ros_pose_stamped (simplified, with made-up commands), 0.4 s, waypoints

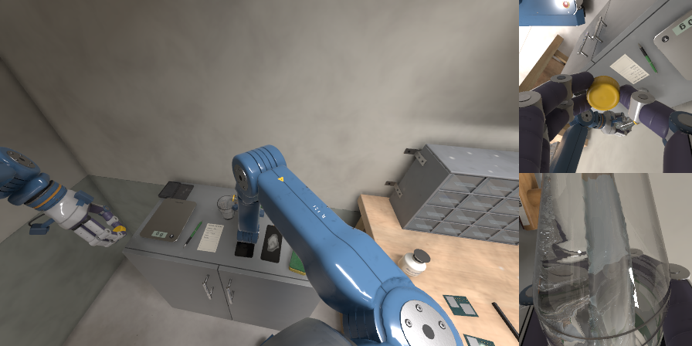R 643 -388 95, 73 -64 -26, 12 -27 96, 0, tips 0 -3 140, 12 3 142, -12 3 142. L 593 85 300, -14 -37 -92, 99 -10 -11, 21, tips 0 19 145, 12 -19 146, -12 -19 146. Camera 150 -50 743, 62 -45 -65, -58 -82 1
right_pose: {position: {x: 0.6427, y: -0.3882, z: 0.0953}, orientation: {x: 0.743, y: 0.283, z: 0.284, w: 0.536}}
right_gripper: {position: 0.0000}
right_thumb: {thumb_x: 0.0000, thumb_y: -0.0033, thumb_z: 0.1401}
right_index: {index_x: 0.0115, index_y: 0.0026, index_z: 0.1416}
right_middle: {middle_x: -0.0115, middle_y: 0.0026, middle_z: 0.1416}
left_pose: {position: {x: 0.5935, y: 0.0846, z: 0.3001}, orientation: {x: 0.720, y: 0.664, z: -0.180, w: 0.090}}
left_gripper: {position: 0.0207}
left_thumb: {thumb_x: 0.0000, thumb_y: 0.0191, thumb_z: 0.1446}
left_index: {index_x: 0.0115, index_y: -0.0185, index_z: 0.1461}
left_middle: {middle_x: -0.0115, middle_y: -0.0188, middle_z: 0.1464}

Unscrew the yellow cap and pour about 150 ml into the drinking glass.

right_pose: {position: {x: 0.6422, y: -0.3878, z: 0.1000}, orientation: {x: 0.741, y: 0.295, z: 0.266, w: 0.541}}
right_thumb: {thumb_x: 0.0000, thumb_y: 0.0163, thumb_z: 0.1285}
right_index: {index_x: 0.0115, index_y: -0.0104, index_z: 0.1350}
right_middle: {middle_x: -0.0115, middle_y: -0.0104, middle_z: 0.1350}
left_pose: {position: {x: 0.5930, y: 0.0847, z: 0.3004}, orientation: {x: 0.720, y: 0.665, z: -0.180, w: 0.090}}
left_gripper: {position: 0.0059}
left_thumb: {thumb_x: 0.0000, thumb_y: -0.0114, thumb_z: 0.1285}
left_index: {index_x: 0.0115, index_y: 0.0071, index_z: 0.1353}
left_middle: {middle_x: -0.0115, middle_y: 0.0081, middle_z: 0.1344}
